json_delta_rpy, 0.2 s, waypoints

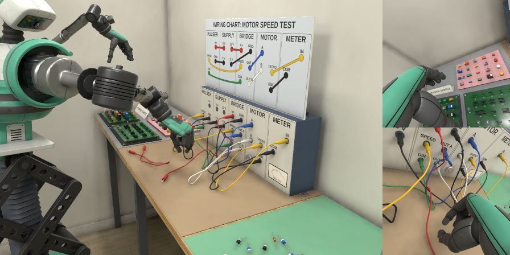R 415 -388 80, 7 5 -100, 53 -85 0, 3, tips 15 34 123, 16 60 124, 6 44 73, -10 40 65, -22 39 59. L 512 113 353, 0 0 -100, -100 0 0, 96, tips 15 12 123, 21 -106 124, 4 -106 125, -13 -107 122, -28 -104 102. Base. Camera -320 -1164 510, 67 67 -31, 70 -71 -1

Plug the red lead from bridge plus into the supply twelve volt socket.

{"right": {"position": {"x": -5.9, "y": 1.9, "z": -1.3}, "rotation": {"roll": 0.5, "pitch": -0.2, "yaw": 15.0}, "grip": 0.00, "thumb": {"thumb_x": 1.0, "thumb_y": 5.0, "thumb_z": -1.0}, "index": {"index_x": 1.0, "index_y": -4.0, "index_z": -1.0}, "middle": {"middle_x": 0.0, "middle_y": 0.0, "middle_z": -1.0}, "ring": {"ring_x": 0.0, "ring_y": 1.0, "ring_z": -1.0}, "little": {"little_x": 0.0, "little_y": 0.0, "little_z": -1.0}}, "left": {"position": {"x": 0.4, "y": 0.2, "z": -0.2}}}
